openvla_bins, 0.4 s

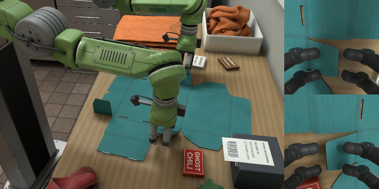R 63 111 795, 5 66 75, 28 -73 63, 30, tips 18 -23 131, 18 23 131, -18 23 131, -18 -23 130. L 154 -85 1042, -5 87 48, 28 -45 85, 30, tips 18 23 130, 18 -23 131, -18 -23 131, -18 23 131. Base. Camera 613, 0 -78 -63

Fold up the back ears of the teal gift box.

133 126 146 129 128 127 61 128 128 128 128 128 128 128 128 128 128 128 128 123 147 120 127 127 129 61 128 128 128 128 128 128 128 128 128 128 128 128 128 128 128
